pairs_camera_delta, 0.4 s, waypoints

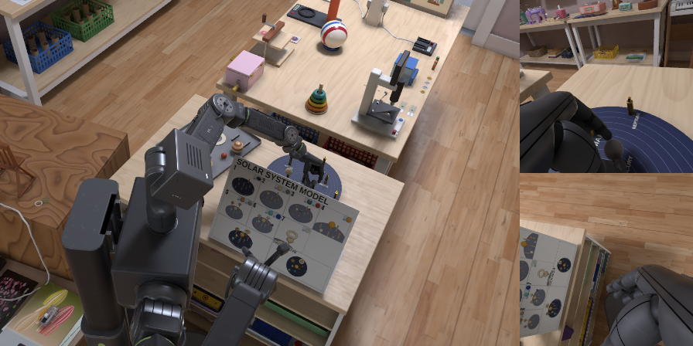R -8 206 1146, -31 -33 89, 45 77 44, 81, tips 13 -10 103, 18 89 104, 3 90 105, -11 90 102, -24 88 86. L 193 28 1866, 5 94 35, -96 15 -26, 14, tips 12 -21 105, 12 -59 106, 6 -37 57, -9 -35 50, -18 -34 46. Base. Camera 1444, 10 -67 -74

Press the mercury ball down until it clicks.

R: thumb thumb_x=+0 thumb_y=+0 thumb_z=+0 index index_x=+0 index_y=+0 index_z=+0 middle middle_x=+0 middle_y=+0 middle_z=+0 ring ring_x=+0 ring_y=+0 ring_z=+0 little little_x=+0 little_y=+0 little_z=+0 | L: position x=+1 y=-6 z=-7 grip=-2 thumb thumb_x=+0 thumb_y=-3 thumb_z=+0 index index_x=+0 index_y=+3 index_z=-1 middle middle_x=+0 middle_y=+0 middle_z=+4 ring ring_x=+0 ring_y=+1 ring_z=+4 little little_x=+1 little_y=+1 little_z=+3 | base forward=+0 left=+0 turn_left=+0.0
